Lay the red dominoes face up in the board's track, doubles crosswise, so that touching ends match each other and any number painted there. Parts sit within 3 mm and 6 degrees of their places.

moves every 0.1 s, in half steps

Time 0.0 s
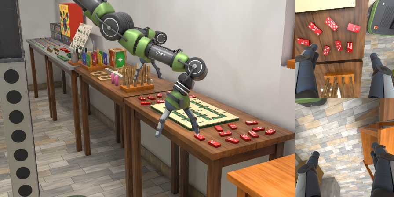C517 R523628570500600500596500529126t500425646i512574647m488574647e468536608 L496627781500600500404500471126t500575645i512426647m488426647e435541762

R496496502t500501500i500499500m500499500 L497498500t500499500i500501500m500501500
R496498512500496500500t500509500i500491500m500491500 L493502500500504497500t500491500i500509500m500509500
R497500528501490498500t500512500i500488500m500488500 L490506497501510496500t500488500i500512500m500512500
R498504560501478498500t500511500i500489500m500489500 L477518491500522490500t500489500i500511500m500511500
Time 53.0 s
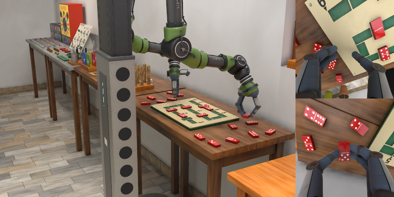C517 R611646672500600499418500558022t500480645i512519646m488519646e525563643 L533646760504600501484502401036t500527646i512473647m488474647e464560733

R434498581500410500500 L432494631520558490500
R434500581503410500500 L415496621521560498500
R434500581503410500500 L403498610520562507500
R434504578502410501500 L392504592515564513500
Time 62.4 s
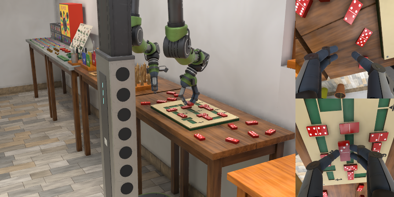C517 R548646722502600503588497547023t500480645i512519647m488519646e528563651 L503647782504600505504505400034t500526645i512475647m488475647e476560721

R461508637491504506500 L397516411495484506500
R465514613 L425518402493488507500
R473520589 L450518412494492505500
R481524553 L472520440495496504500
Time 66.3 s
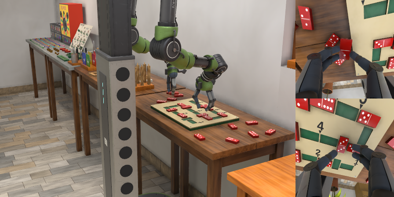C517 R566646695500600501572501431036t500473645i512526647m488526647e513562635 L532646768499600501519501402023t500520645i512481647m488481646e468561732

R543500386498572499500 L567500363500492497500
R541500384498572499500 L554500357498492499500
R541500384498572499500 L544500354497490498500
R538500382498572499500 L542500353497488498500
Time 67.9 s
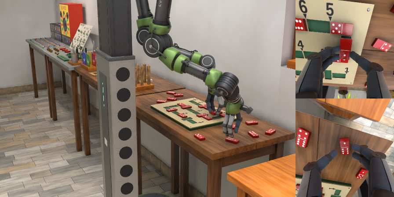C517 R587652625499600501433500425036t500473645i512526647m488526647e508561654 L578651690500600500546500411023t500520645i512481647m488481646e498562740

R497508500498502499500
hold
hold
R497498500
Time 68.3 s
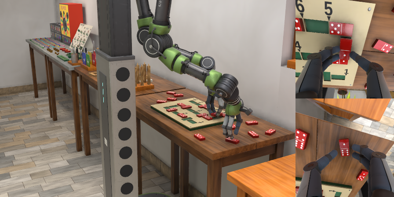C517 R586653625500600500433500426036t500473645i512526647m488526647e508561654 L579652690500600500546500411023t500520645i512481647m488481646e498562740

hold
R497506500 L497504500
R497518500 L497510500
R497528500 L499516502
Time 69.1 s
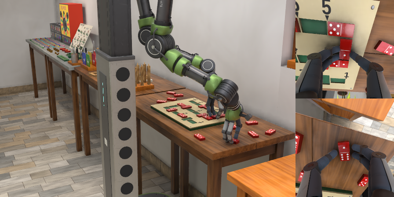C517 R586659625500600500433500426036t500473645i512526647m488526647e510562652 L579655691500600500546500411023t500520645i512481647m488481646e500562739

hold
hold
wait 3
R496498502
hold
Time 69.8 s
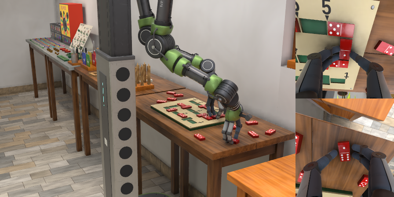C517 R586659625500600500433500426036t500473645i512526647m488526647e510562652 L579655691500600500546500411023t500520645i512481647m488481646e500562739

hold
hold
Rt500504500i500496500m500496500 Lt500494498i500506498m500505499
Rt500505500i500495500m500495500 L497498500t500498500i500502500m500502500
Ri500495500m500495500 Lt500501500i500499500m500499500
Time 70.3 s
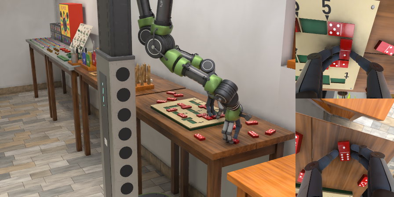C517 R586659625500600500433500426029t500476645i512523647m488522647e510562652 L579655691500600500546500411024t500521645i512481647m488480647e500562739

Rt500505500i500495500m500495500 L498496499t500502500i500498500m500498500
Rt500505500i500495500m500495500 L500490500t500503500i500496500m500496500
R497496500t500502500i500495500m500495500 L498480503t500503500i500496500
R497482500500498500500i500498499m500498499 L493466517500502500500i500496500
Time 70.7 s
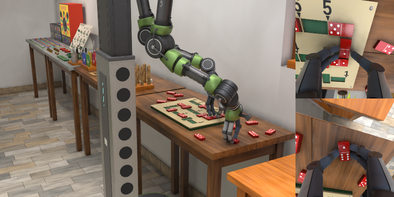C517 R586659625500600500433500426024t500478646i512520647m488519647e510562652 L579653691500600500546500411030t500524645i512477647m488477647e499562739

R496464505500494500500t500505498i500496498m500496498 L485458531500506500500m500498500
R494442523500472500500t500509497i500495498m500494498 L478460551500512500500t500501500
R488428543500444500500t500510496i500494498m500494498 L474470567500518500500t500501500
R485440565500418500500t500509497 L469482577500520500500
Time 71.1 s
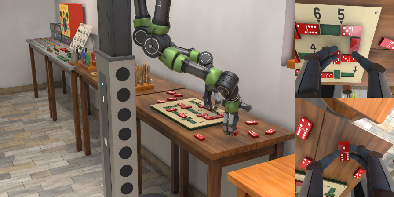C517 R585649630500600500449500414022t500480645i512519646m488519647e507561653 L575647700500600500539500408033t500526645i512475647m488475647e492563743

R482464576500404500500i500493498m500493498 L469490581501520498500
R482486583500396500500 L467496580501520498500
R481494585502392501500 L469498581500520500500
R481498585502390501500 L469500581502520501500
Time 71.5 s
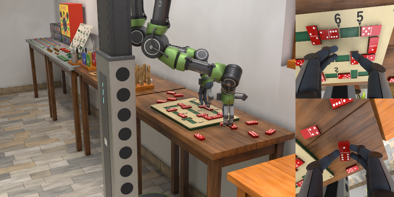C517 R583646642500600499500499400022t500480645i512519646m488519647e505561649 L571646712501600500529499404034t500526645i512475647m488475647e485563746

R481498585503390500500 L469500581502520501500
R481498585502390497500 L467500580502520501500
R481498585502392494500 L466500581500520500500
R481496585503392490500 L467500580500522500500
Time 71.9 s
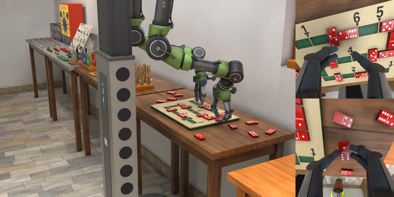C517 R579646658503600500567498426022t500480645i512519646m488519647e508562643 L565646728500600500516499401034t500526645i512475647m488475647e480563746

R479496584503394485500 L469500581500522500500
R479494584503394482500 L469498581502520501500
R479494584503394482500 L469498581502520501500
R481494585501392486500 L467498580502520501500
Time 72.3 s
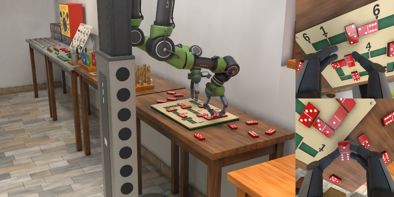C517 R576645673512599506597490480022t500480645i512519646m488519647e510562638 L559646742500600499503499400034t500526645i512475647m488475647e478563745

R481496585499392487500 L467500580502520501500
R481496585497392488500 L469500581503520500500
R479498584495392489500 L469500581503520500500
R481498585493392490500 L469498581501520498500
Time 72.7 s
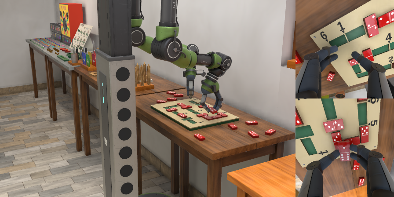C517 R573645688513598512589483543022t500480645i512519646m488519647e516563637 L554646756501600500491500400034t500526645i512475647m488475647e479563744

R481498585491392491500 L467498580501520498500
R481498585491394491500 L467498580504522495500
R481498585491394491500 L467496580506522492500
R479498584490394490500 L465494579507520490500
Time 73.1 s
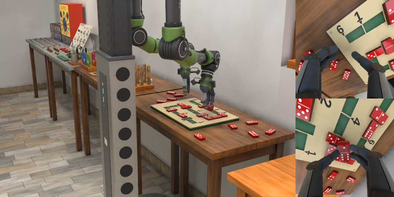C517 R571645701511599513551483584022t500480645i512519646m488519647e524563642 L550646768504600501480501402034t500526645i512475647m488475647e480563743

R481498585490392490500 L465494579510520490500
R481500585489392492500 L467496577513520489500
R482502583486392495500 L468496578514520491500
R482504583482394497500 L468496578514520495500
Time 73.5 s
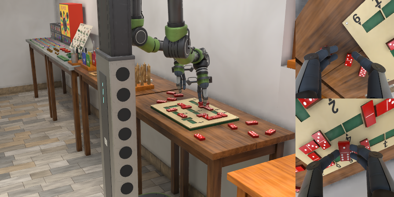C517 R567645717506599512481490598022t500480645i512519646m488519647e528563650 L543645783511599506468510406034t500526645i512475647m488475647e480563742

R484504584480394500500 L468494578514520498500
R482504586482394502500 L468496578512520501500
R481502585483392503500 L468498578510520503500
R482502583489392502500 L468500578509520504500
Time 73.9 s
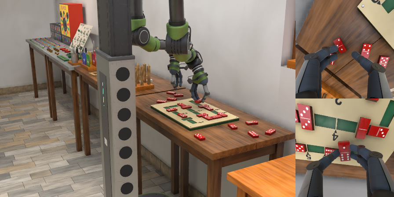C517 R564646732501600503427499568022t500480645i512519646m488519647e530561663 L538645797513599511457516411034t500526645i512475647m488475647e483563744

R482500583493392500500 L468504578508520506500
R482500580497392500500 L469508577504518508500
R480498582498392499500 L473514572499518512500
R482502580500394500500 L480520559492514514500
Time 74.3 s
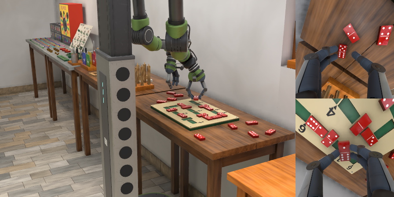C517 R562647745500600500402500518022t500480645i512519646m488519647e530560669 L534647809510599512447515416034t500526645i512475647m488475647e488563751

R484504577501398498500 L486524544487510515500
R485512565503410500500 L490524527485506514500
R489518553503426500500 L495522514486504512500
R491524533502452501500 L498516503490502507500
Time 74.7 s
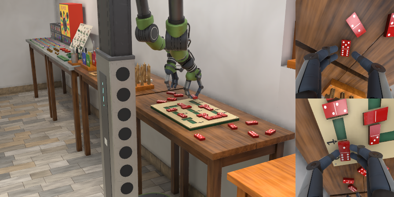C517 R559649758500600500408500460022t500480645i512519646m488519647e530559672 L532652816502600502442503418034t500526645i512475647m488475647e495561762

R494524515502476501500 L498512499494500505500
R498518503
R498508499 L498502496499500502500
hold
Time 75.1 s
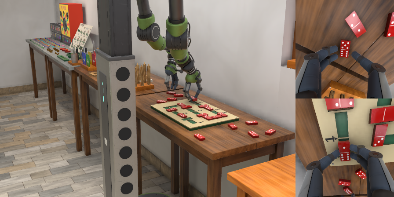C517 R559652759500600500411500454022t500480645i512519646m488519647e530558675 L531653815500600500442500418034t500526645i512475647m488475647e497561765

hold
hold
hold
R501498496
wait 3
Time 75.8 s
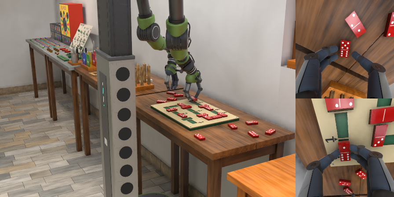C517 R559652759500600500411500454022t500480645i512519646m488519647e530558674 L531653815500600500442500418034t500526645i512475647m488475647e498561765

R500506497 L498510499t500501500i500499500m500499500
R500514497 L498524499
R500518497 L500530497
R500518497501500498500 L500528497
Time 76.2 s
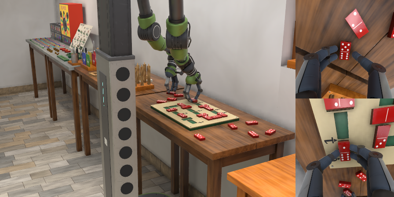C517 R559654759500600500411500454022t500480645i512519646m488519647e530557676 L531657815500600500442500418035t500527645i512474647m488475647e499560767

L500518497
hold
hold
hold
Rt500506498i500495498m500494498 Lt500496500i500505500m500504500
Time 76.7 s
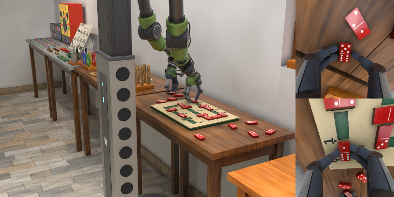C517 R559655759500600500411500454022t500480645i512519646m488519646e530557676 L531659815500600500442500418036t500527645i512474647m488474647e500560768

Rt500502500i500498500m500498500 Lt500495500i500506500m500505500
R500498497t500499500i500501500m500501500 Lm500505500
R500496497t500498500i500502500m500502500 Lt500495500i500506500m500505500
R498484496t500497500i500504500m500504500 Lt500495500i500506500m500505500
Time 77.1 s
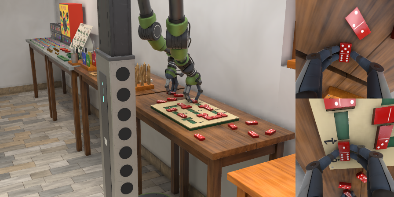C517 R559655759500600500411500454025t500478645i512520647m488520647e530557676 L532659816500600500442500418026t500522645i512479647m488479647e500560768

R501470491500502500500m500504500 Lt500501500i500503500m500505500
R520456465500510500500t500498500i500503500 L498488496504500498500t500497499i500503499m500502499
R543454430500520500500i500502500m500502500 L499476494506500495500t500494498i500505498m500504498
R563462400500530500500t500499500 L504454484514502491500t500489496i500506497m500505497
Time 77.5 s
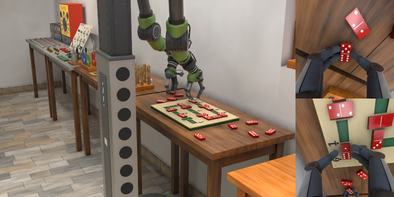C517 R561650756500600500410500457031t500476645i512524647m488524647e530560668 L531658816501600501442501418024t500523646i512481647m488481647e498560766

R574478381500536500500t500499500 L513436465518504486500
R580490372498538499500 L526432433519508484500i500507498m500506498
R582496369498540499500 L542442404514512483500t500492498
R582498369498540499500 L554464381507516487500i500508498m500507498
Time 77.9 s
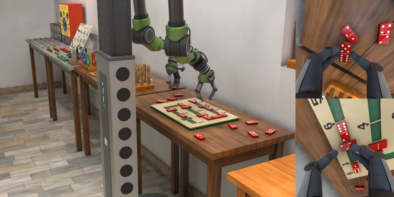C517 R576646734500600500402500480032t500475645i512524647m488524647e529563654 L536647806510599511440515422023t500520645i512481647m488480646e489563751

R584500370498540499500 L562482370501518491500
R584500370498540499500 L564494364496520495500
R582500372498540499500 L566498360494520495500
R581498371500540497500 L567500359491520499500
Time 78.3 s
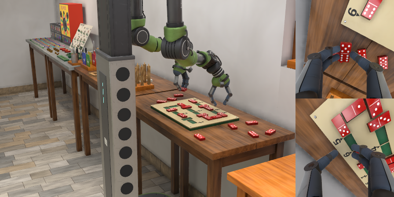C517 R590646712500600500400500503033t500475645i512524647m488524647e526563645 L547645784514598510432517429023t500521645i512481647m488481646e482563744

R581500371500540497500 L567502359490520500500
R582498369500540497500 L569502360489520505500
R584500370498540499500 L569502360490518507500
R584500370498540499500 L569504360492518511500
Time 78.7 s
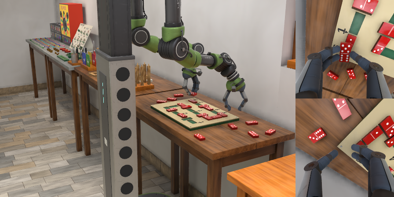C517 R604646690500600500404500527033t500475645i512524647m488524647e524563642 L559645760513599504424512436022t500521645i512481647m488481646e486563746

R584500373498540499500 L569504360493518513500
R584500373498540499500 L570504358495520514500
R582500372498540499500 L570504358497520515500
R581502374498540499500 L569506360499518514500
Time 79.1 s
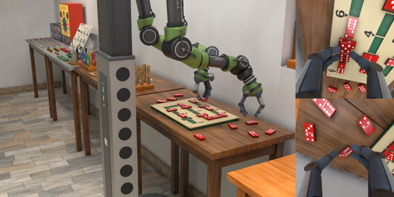C517 R617647671500600500411500546033t500475645i512524647m488524647e528563644 L569646739506600501417506444022t500521645i512481647m488481646e501562746

R578508379498538499500 L564508366500518510500
R568516396498532499500 L555514387498514506500
R552524417498524499500 L542520412498512503500
R532528449498516499500 L525522444
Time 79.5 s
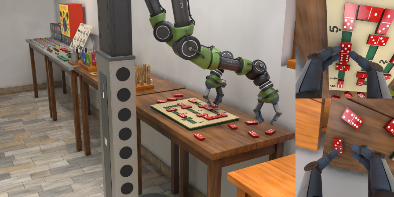C517 R631649649500600501424499565033t500475645i512524647m488524647e538562646 L581649716500600501412500453022t500521645i512481647m488481646e519557739

R515526476 L510520473
R503516492 L500514493
hold
hold
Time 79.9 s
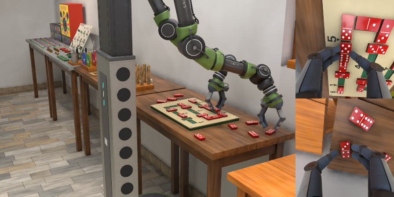C517 R633653646500600500427500568033t500475645i512524647m488524647e542562646 L583652713500600500411500454022t500521645i512481647m488481646e524554737

hold
hold
hold
hold
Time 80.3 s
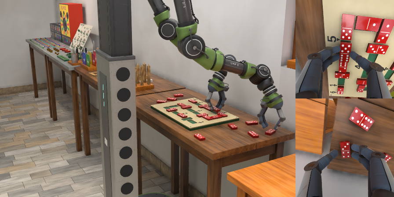C517 R633653646500600500427500568033t500475645i512524647m488524647e542562646 L583652713500600500411500454022t500521645i512481647m488481646e524554737

R498498503
R496498505
L499500502
hold
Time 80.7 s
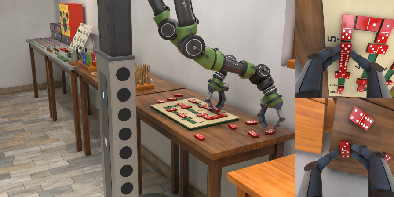C517 R633653647500600500427500568033t500475645i512524647m488524647e542562646 L583652713500600500411500454022t500521645i512481647m488481646e524554737

L499498502
hold
hold
R499510502t500498500i500502500m500502500 L496506502
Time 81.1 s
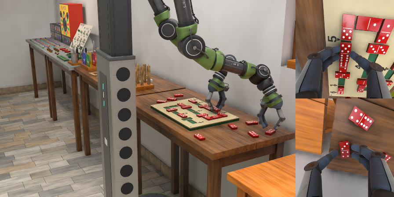C517 R633653647500600500427500568033t500475645i512524647m488524647e542562646 L583652713500600500411500454022t500521645i512481647m488481646e524554737

R499524502 L496514502500498500500
R497530500 L497518500
R497530500 L497516500
R497518500 L499510502
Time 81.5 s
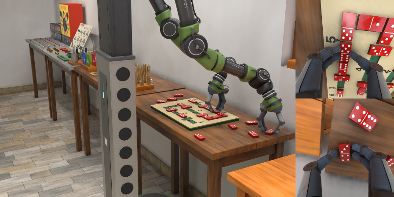C517 R633658647500600500427500568036t500473645i512526647m488526647e544561646 L583655713500600500412500453022t500521645i512481647m488481646e526553737

hold
R497500500 L497500500
Lt500491497m500505499
hold
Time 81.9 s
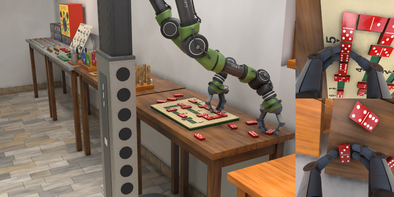C517 R633659647500600500427500568036t500473645i512526647m488526647e545561646 L583655713500600500412500453022t500521645i512482647m488481646e527553737

hold
Rt500505500i500495500m500495500 Lt500496499i500504499m500503499
L497498500t500501500i500501500m500501500
Ri500495500m500495500 Lt500502500i500498500m500499500
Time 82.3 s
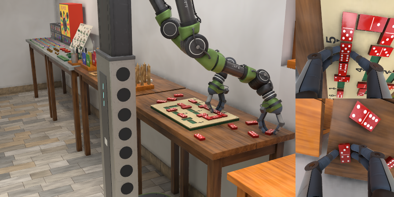C517 R633659647500600500427500568029t500477645i512523647m488523647e545561646 L583655713500600500412500453024t500522645i512481647m488481647e527553737

Rt500505500i500495500m500495500 L497496500t500503500i500497500m500497500
Rt500505500i500495500m500495500 L499486502t500503500i500495500m500496500
R497496500t500505500i500495500m500495500 L496474505500502497500t500504500i500494500m500495500
R497482500t500502499i500498499m500498499 L488460523499514492500m500496500
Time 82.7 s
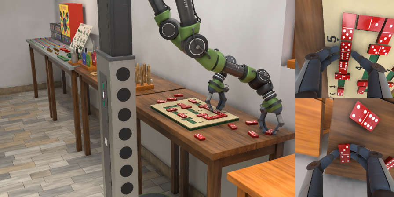C517 R633659647500600500427500568024t500479646i512520647m488520647e545561646 L583652713501600500411501454032t500526645i512476647m488476647e525554737

R492464504t500505498i500496498m500496498 L474452550498530486500m500497500
R471442523500488500500t500508496i500494497m500494497 L459456581499548477500
R443430548500476500500t500509497m500493498 L446466606503562472500
R414442571500460500500i500493498 L438478620508572476500
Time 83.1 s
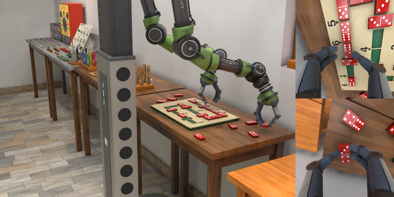C517 R628650651500600500421500562023t500480645i512520646m488520646e537563645 L577646727513599497403513481036t500527645i512474647m488474647e507561743

R394460589500450500500 L435488628513578485500
R384482596500444500500 L436494629519580494500
R381494599500444500500 L438500630522580501500
R380500601502444501500 L441502630520580510500
